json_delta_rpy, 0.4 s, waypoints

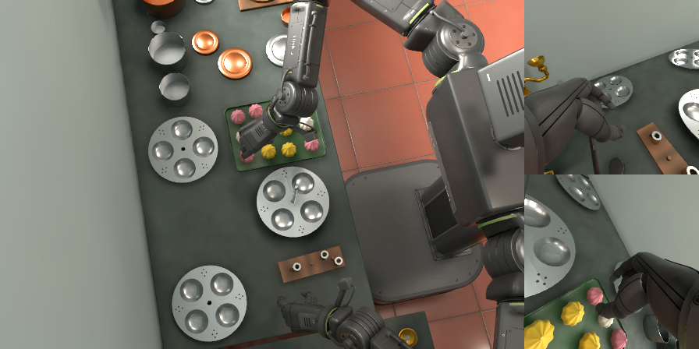R 482 -164 81, 7 -11 -99, 91 41 2, 26, tips 13 13 104, 13 66 105, 5 37 62, -9 34 55, -18 33 50. L 469 186 130, 0 -48 -88, -100 1 0, 19, tips 13 -18 104, 13 -61 105, 5 -37 62, -9 -34 55, -18 -33 50. Base. Camera 553 270 1402, -5 -27 -96, -98 20 0

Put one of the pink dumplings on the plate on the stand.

{"right": {"position": {"x": 19.3, "y": -7.2, "z": -14.0}, "rotation": {"roll": -5.0, "pitch": -1.2, "yaw": 5.7}, "thumb": {"thumb_x": 0.0, "thumb_y": -0.2, "thumb_z": 0.0}, "index": {"index_x": 0.0, "index_y": 0.2, "index_z": 0.0}, "middle": {"middle_x": 0.0, "middle_y": 0.3, "middle_z": 0.1}, "ring": {"ring_x": -0.3, "ring_y": 0.0, "ring_z": 0.2}, "little": {"little_x": 0.3, "little_y": 0.3, "little_z": 0.2}}, "left": {"position": {"x": 0.4, "y": 0.4, "z": 0.9}, "rotation": {"roll": 0.1, "pitch": 0.0, "yaw": 0.0}, "grip": 0.21, "thumb": {"thumb_x": 0.0, "thumb_y": -1.0, "thumb_z": 0.0}, "index": {"index_x": 0.0, "index_y": 0.5, "index_z": -0.1}, "middle": {"middle_x": 0.0, "middle_y": 0.0, "middle_z": 1.0}, "ring": {"ring_x": 1.0, "ring_y": 0.0, "ring_z": 0.0}, "little": {"little_x": 0.0, "little_y": 0.0, "little_z": 1.0}}, "base": {"forward": 0.1, "left": 0.0, "turn_left": 0.0}}
